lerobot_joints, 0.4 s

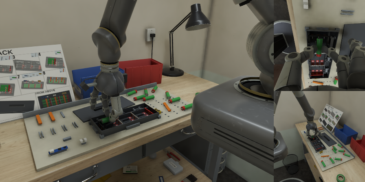R joints -31 30 -8 124 -1 27 19, 481 174 67, 7 -1 -100, 99 -12 7, 10, tips 0 -18 176, 30 95 176, 0 16 178, -30 96 176. Torso joints 835. Base. Camera -79 515 436, 71 -59 -39, -64 -77 1
{"j1.pos": -31.1, "j2.pos": 29.9, "j3.pos": -8.3, "j4.pos": 123.7, "j5.pos": -1.5, "j6.pos": 26.6, "j7.pos": 19.4, "grip.pos": 7, "thumb_x.pos": 0.0, "thumb_y.pos": -17.8, "thumb_z.pos": 175.5, "index_x.pos": 30.3, "index_y.pos": 94.8, "index_z.pos": 176.4, "middle_x.pos": 0.0, "middle_y.pos": 15.8, "middle_z.pos": 177.8, "ring_x.pos": -30.3, "ring_y.pos": 95.6, "ring_z.pos": 175.8, "t1.pos": 834.6, "forward.pos": 0.0, "left.pos": 0.0, "turn_left.pos": 0.0}

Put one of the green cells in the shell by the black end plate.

{"j1.pos": -30.2, "j2.pos": 31.4, "j3.pos": -7.5, "j4.pos": 123.9, "j5.pos": -0.4, "j6.pos": 24.6, "j7.pos": 19.3, "grip.pos": 0, "thumb_x.pos": 0.0, "thumb_y.pos": -15.8, "thumb_z.pos": 174.5, "index_x.pos": 30.3, "index_y.pos": 94.9, "index_z.pos": 176.3, "middle_x.pos": 0.0, "middle_y.pos": 13.8, "middle_z.pos": 176.9, "ring_x.pos": -30.3, "ring_y.pos": 94.6, "ring_z.pos": 175.8, "t1.pos": 834.6, "forward.pos": 0.2, "left.pos": 0.0, "turn_left.pos": 0.0}
